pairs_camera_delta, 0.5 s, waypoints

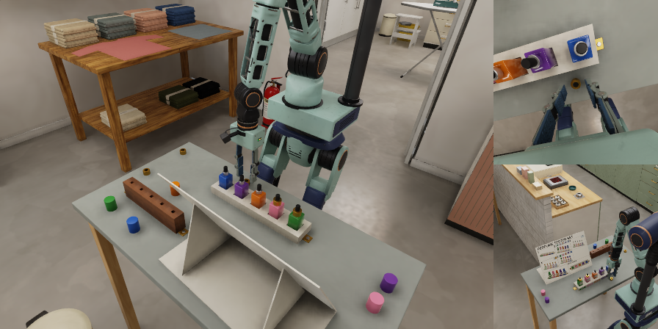R -1 30 1082, -2 82 58, -77 -38 51, 46. Base. Camera 701, 2 -81 -58

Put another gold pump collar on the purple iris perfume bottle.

position x=+0 y=+19 z=+13 rotation rx=-0.1 ry=+0.0 rz=-0.1
